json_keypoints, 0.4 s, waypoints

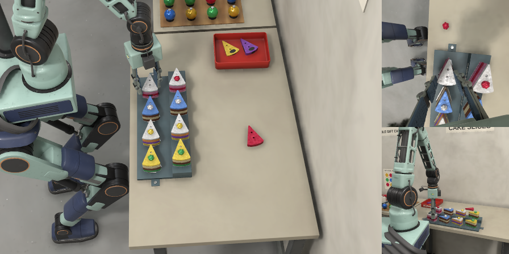R 325 -63 54, 1 0 -100, 98 20 1, 47. Base. Camera 248 -1153 1365, 11 56 -82, 98 -21 -2
{"arm": {"points": [324.6, -62.9, 174.3, 292.7, -70.0, 54.1, 358.0, -56.4, 54.5]}, "base": [0.0, 0.0, 0.000]}

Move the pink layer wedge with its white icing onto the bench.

{"arm": {"points": [328.3, -63.1, 207.6, 298.0, -69.7, 87.5, 359.6, -56.9, 87.7]}, "base": [-0.1, 0.0, 0.000]}
